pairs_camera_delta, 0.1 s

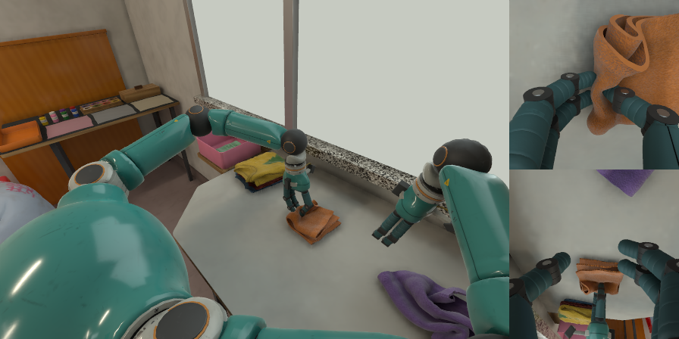R 310 133 590, -9 62 78, -69 53 -50, 49, tips 0 -33 145, 12 32 146, -12 33 146. L 137 126 806, 13 86 50, 63 31 -71, 5, tips 0 17 146, 12 -5 147, -12 -4 148. Base. Camera 598, -8 -83 -56

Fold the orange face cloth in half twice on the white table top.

R: grip=+1 index index_x=+0 index_y=+0 index_z=+0 middle middle_x=+0 middle_y=+0 middle_z=+0 | L: position x=-1 y=+0 z=+2 rotation rx=+0.0 ry=-0.2 rz=+0.1 grip=-5 thumb thumb_x=+0 thumb_y=-4 thumb_z=-2 index index_x=+0 index_y=-5 index_z=-1 middle middle_x=+0 middle_y=-5 middle_z=-2 | base forward=+0 left=+0 turn_left=+0.0
